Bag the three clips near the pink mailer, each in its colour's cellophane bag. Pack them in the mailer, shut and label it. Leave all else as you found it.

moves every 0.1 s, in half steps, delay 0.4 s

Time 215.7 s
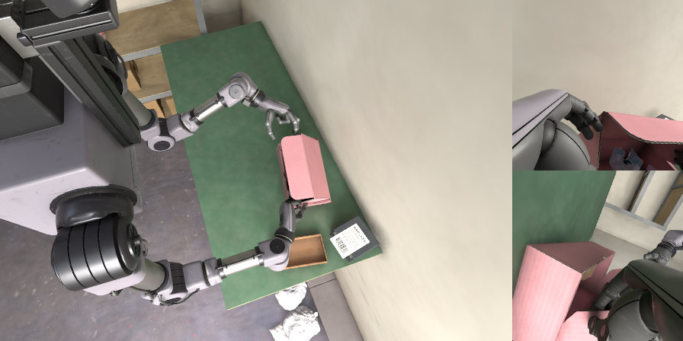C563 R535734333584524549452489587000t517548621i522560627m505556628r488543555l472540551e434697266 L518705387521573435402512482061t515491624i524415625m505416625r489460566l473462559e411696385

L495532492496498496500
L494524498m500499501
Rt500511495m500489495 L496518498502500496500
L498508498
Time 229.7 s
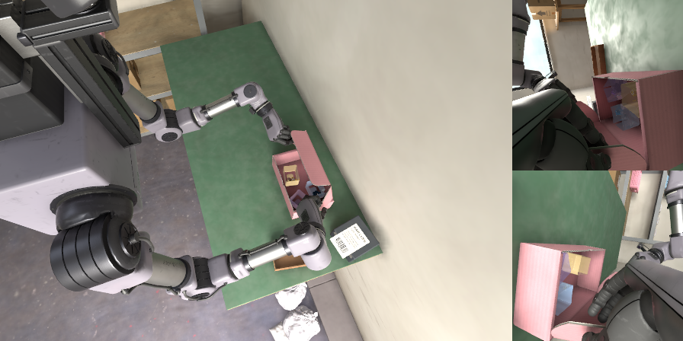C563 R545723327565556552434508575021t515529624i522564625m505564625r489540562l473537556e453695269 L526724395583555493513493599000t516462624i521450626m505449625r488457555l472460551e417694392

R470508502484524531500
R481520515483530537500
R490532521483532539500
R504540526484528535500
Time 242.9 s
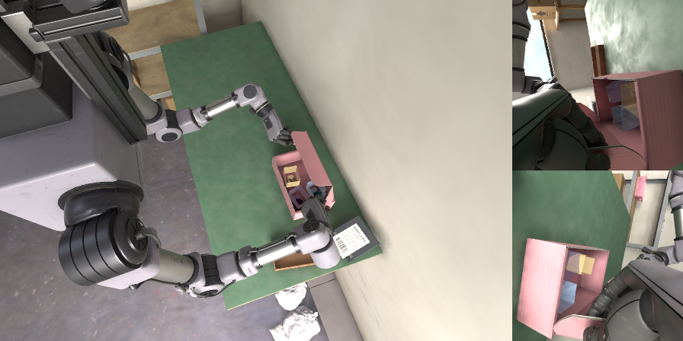C563 R549724328563557553430512570006t515536625i521556626m505557625r489540566l473538559e459694271 L526724395583555493513493599000t514462624i521450625m505449625r488457555l472460551e417695393

Rt502521491i499490496m500491495
R500500502i499489495r500500497l500500497 L500500500500498500500t503482493
R494500506504506502500i499488495m500490495r500500497 L502500496494492500500
R489502509510512505500l500500498 L503500492486484499500
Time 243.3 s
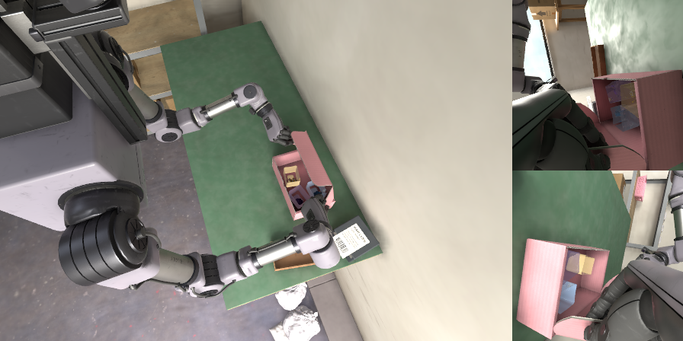C563 R549724328563557553430512570000t515538625i521552626m505554626r489540566l473538559e459694271 L526724395583555493513493599000t514462624i521450625m505449625r488457555l472460551e417695393

R487504513514516507500r500500497l500500498 L501500490486482499500
R487502515516516507500 L499500488488486497500
R487502515516516505500r500501497l500501498 L501500486488488495500
R489502515516516503500 L501502484488486495500
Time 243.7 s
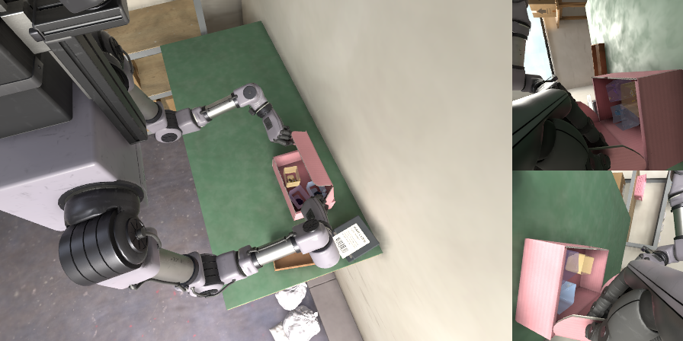C563 R548724328563557553431511572000t515540624i521552626m505554625r489540562l473538556e458694271 L526724394583555494511495599000t515462624i521450625m505449625r488457555l472460551e416695392

R491502515514516503500t503519492m500492496r500501498l500501498 L501502484488486495500
R491502515514518503500 L503500484488486495500
R493500518514518503500r500501499l500501498 L503500486490484495500
R493500518514520503500 L503500484490480495500
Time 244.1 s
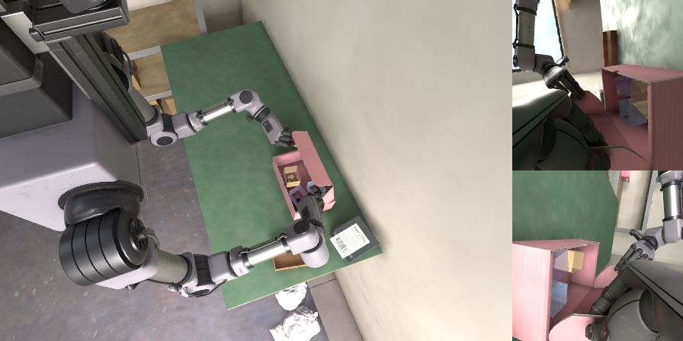C563 R546724331567554551440499580000t515540624i521552626m505553625r489540559l473538554e452695271 L527724392585553498499505600000t515462624i521450625m505448625r488457555l472460551e413696389

R493500520512526501500 L505500482492476495500
R492500522508530501500r500501499l500501499 L507500484494476498500
R495500514504520500500 L503500490496484500500
R500500506502508500500
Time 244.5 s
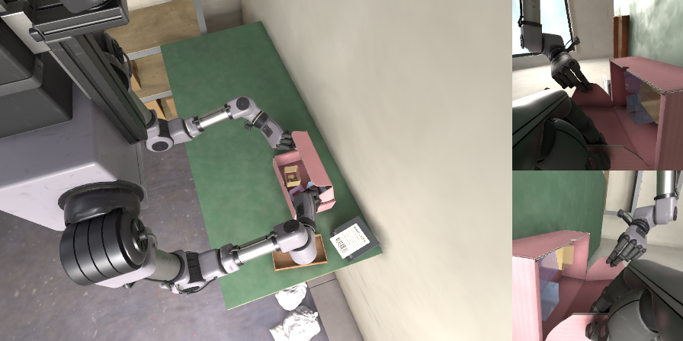C563 R544724335572551547451489586000t515541624i521553626m505554625r488541557l473539552e445696274 L527724389586550504488513598000t515462624i521450625m505448625r488457555l472460551e409697383

hold
hold
R498506502502500494500 L500506500502500494500
R496512504505500488500 L498514500503500488500
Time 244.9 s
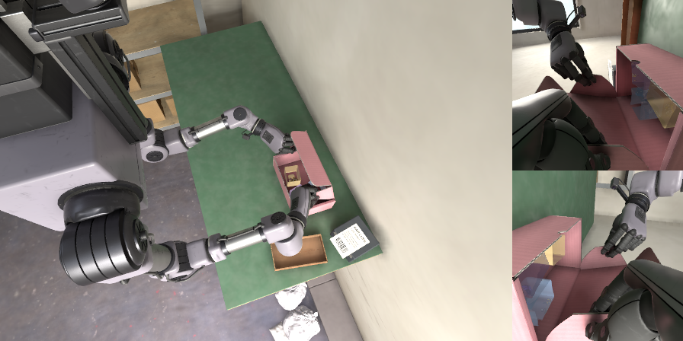C563 R543724338579549537467483593000t515541624i521553626m505554625r488543556l472540551e436696281 L528724386586549515473518595000t515462624i521450625m505448625r488457555l472460551e407696374

R490518501507500488500 L490518499503502486500
R488518497507498488500 L488518499503502486500
R486520493505496486500 L486518499503504486500
R489520491503492486500 L488518501505508486500
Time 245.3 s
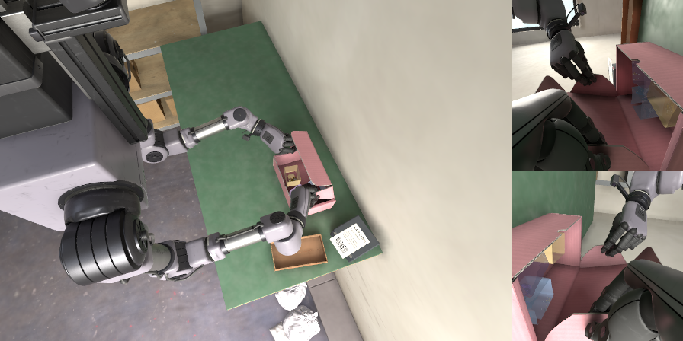C563 R543725338580547536468482593000t515541624i521553626m505554625r488543556l472540550e436696281 L528725386587547516473518595000t515462624i521450625m505448625r488457555l472460551e407696373

R491522489499488486500 L486520505509512489500
R493520487497484486500 L487518507511516489500
R495520488495484486500 L489518507513518491500
R497520488495484486500 L491516509513516493500
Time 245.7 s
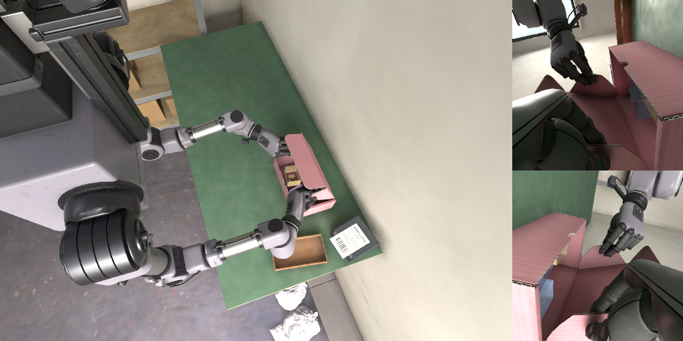C563 R541728338584538539465481592000t515541624i521553626m505554625r488543556l472540550e434697277 L526728386591538515477519595000t515462624i521450625m505448625r488457555l472460551e403697377

R499516490495488490500 L493512508510510495500
R498512494494494494500 L496510504506506496500
R498508498
hold
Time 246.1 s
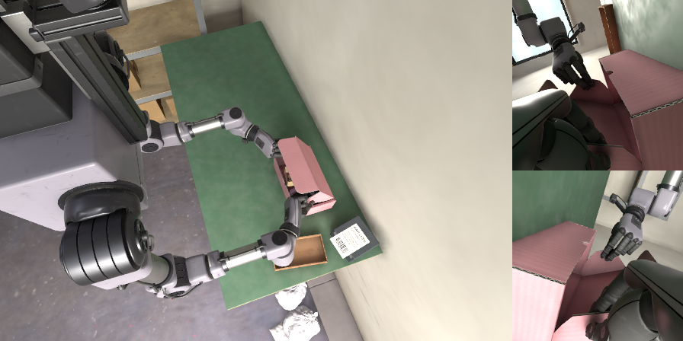C563 R539732335583529547455487588000t515541624i521553626m505554625r488543556l472540550e436697270 L523732387595529508488512599000t515462624i521450625m505448625r488457555l472460551e401697384

Rt504518493i499486494m500491495
L498500500
hold
hold
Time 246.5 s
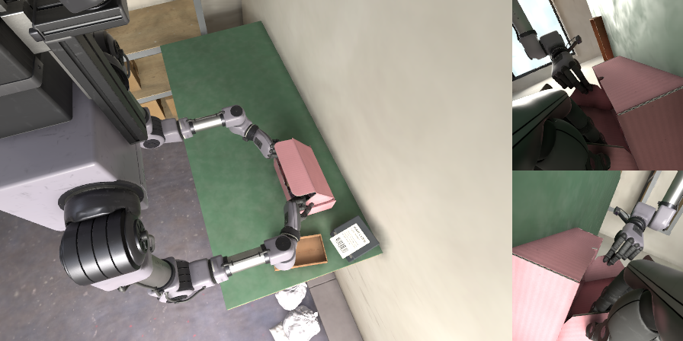C563 R539734334582525551449493586000t515541624i521553626m505554625r488543556l472540550e438696268 L523734388597525504494507600000t515462624i521450625m505448625r488457555l472460551e402696387

hold
Lt503484494
L498500500502498500500t501492498i500506498m500504499
Lt500501500i500499500m500500501
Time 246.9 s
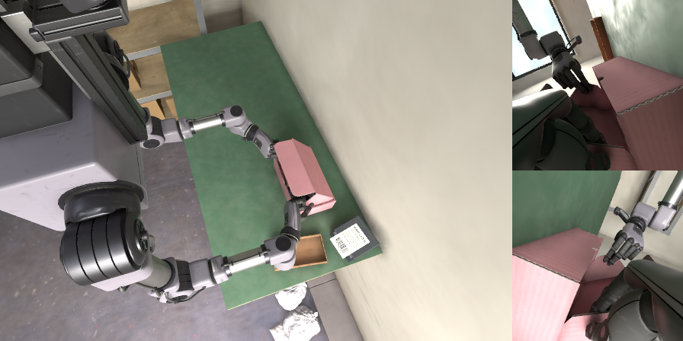C563 R539734334582525551449493586000t515540624i521552626m505554625r488543556l472540550e438696268 L522734388597526504494507600000t515462624i521450625m505448625r488457555l472460551e402696387

L496500500m500499500
hold
Lt500500499i500500499m500499499
L496498500t500501500i500499500m500499500
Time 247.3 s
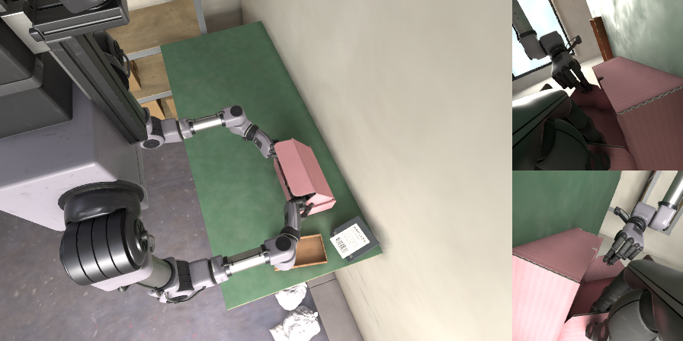C563 R539734334582525551449493586000t515540624i521553626m505554625r488543556l472540550e438696268 L522734388597526505493507600000t515462624i521449626m505448625r488457555l472460551e401696387

L486496499t500505500i501494499m500494499r500500501l500500501
L476494498t500509500i501486500m500490499r500501505l500501504
L464492499498500502500t500511500i501486500m500488500l501503505
L456488501496500504500t500512500i501487500m500488500r500501505l501502506
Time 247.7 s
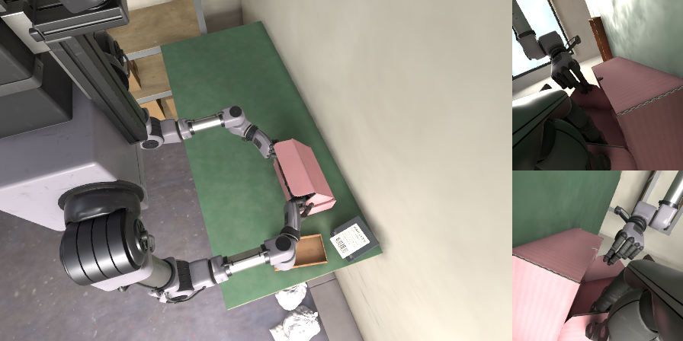C563 R539734334582525551449493586000t515540624i521553626m505554625r488543556l472540550e438696268 L522734388597526505493506600002t515464624i521447626m505446626r488457555l472460551e401696387

L453484511487494511500t500512500i501490500m500489500r500501505
L458482521475488518500t500512500i501490500m500489500r500501505l500500503
L470482532464482528500t500512500i501489500m500489500r500501504l500500502
L479480539455478535500t500511500i501489500m500489500
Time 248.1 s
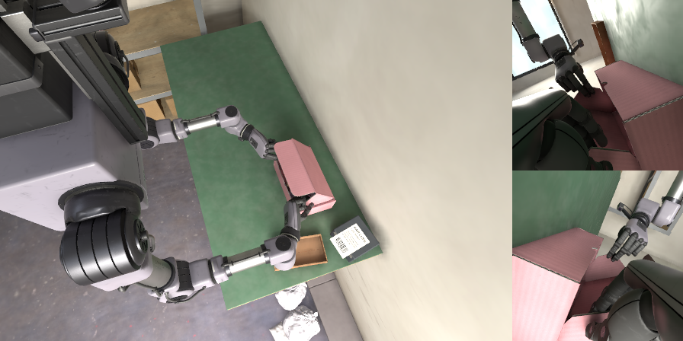C563 R539734334582525551449493586000t515540624i521553626m505554625r488543556l472540550e438696268 L517733388596526505493507600020t515472624i522436625m505437625r488458559l473461554e396696387

L485478537453476537500t500507500
L490476533453476537500t500502500
L498470526453476537500i500499500
L507464519453476537500
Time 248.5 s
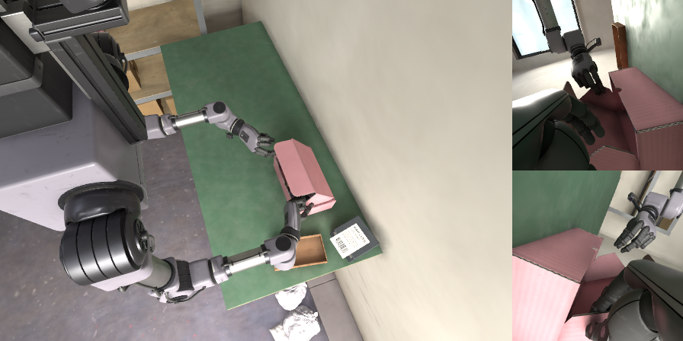C563 R539734334582525551449493586000t515540624i521552626m505554625r488543556l472540550e438696268 L508730392591541507483522596048t515486624i523423625m505423625r489460565l473462559e386694391

L511460509451476537500
L514460505451476537500
L516460503453476539500
L518460503453476539500
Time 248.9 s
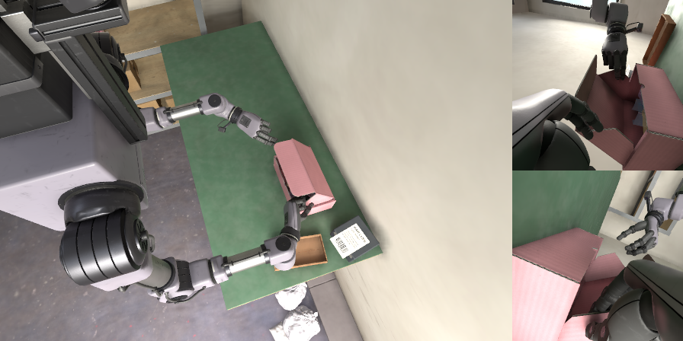C563 R539734334582525551449493586000t515540624i521552626m505554625r488543556l472540550e438696268 L505725400575566503457545578061t515492624i524415625m505416625r489460566l473462559e384693396

Rt505518493 L518460503451476539500
L516460503453476537500
L516462503453476537500
L518462501451476539500
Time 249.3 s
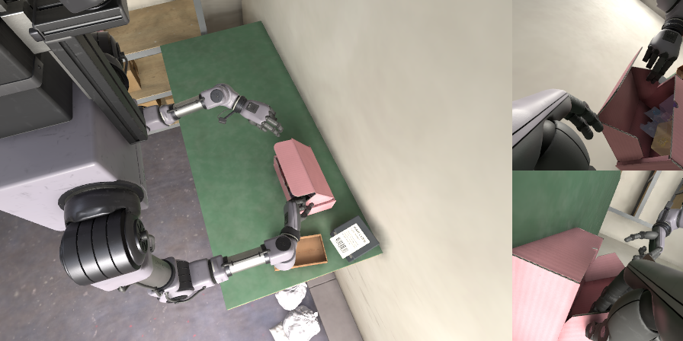C563 R539734334582525551449493586000t515540624i521552626m505554625r488543556l472540550e438696268 L507717401554583488431552550061t515492624i524415625m505416625r489460566l473462559e389694397

L520466497453476539500
L525470490453476539500
L532482474453476537500
L539492459453476537500
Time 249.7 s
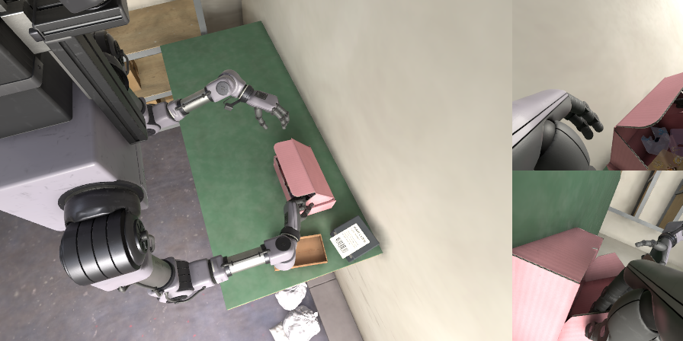C563 R539734334582525551449493586000t515540624i521552626m505554625r488543556l472540550e438696268 L510709401534587465411542518061t515492624i524415625m505416625r489460566l473462559e398695399

L544502445455478535500
L544508441460480531500
L536510448468484526500
L525508464479488519500
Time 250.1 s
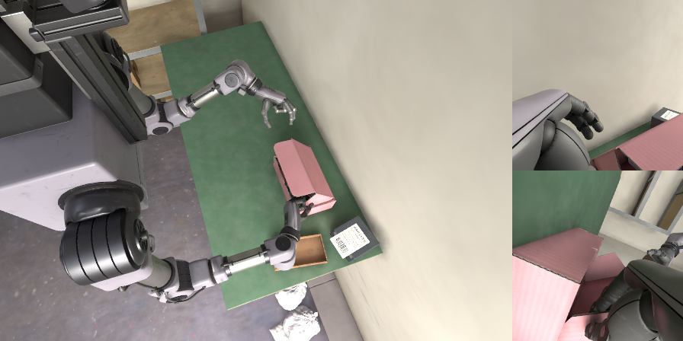C563 R539734334582525551449493586000t515540624i521552626m505553625r488543556l472540550e438696268 L515702397519577440402516490061t515492624i524415625m505416625r489460566l473462559e409695399

L513502481489494509500
hold
L500500502500500500500
hold
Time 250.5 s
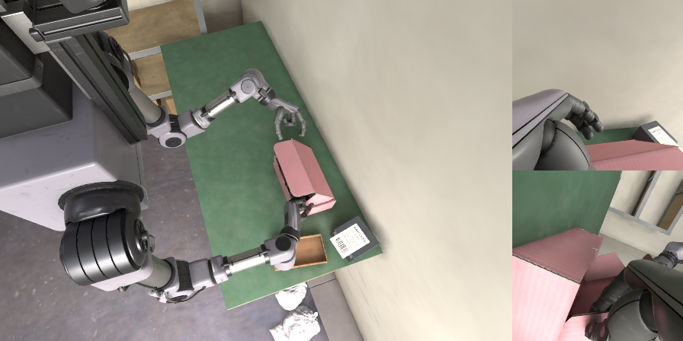C563 R539734334582525551449493586000t516540624i521552626m505553625r488543556l472540550e438696268 L524703385513560421404487475061t515492624i524415625m505416625r489460566l473462559e422695386

hold
L496508500
L492518497500498502500
L490526497
